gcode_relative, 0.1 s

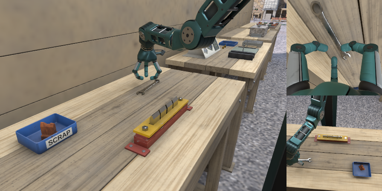R 427 -422 47, 0 0 -100, -18 98 0, 37, tips 0 -27 136, 24 14 137, -23 13 137. Base. Camera 301 563 389, 13 -91 -40, -99 -15 1

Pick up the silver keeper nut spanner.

G91 G1 X-0.3 Y0.5 Z-4.0 A0.0 B0.0 C0.0 S37.6
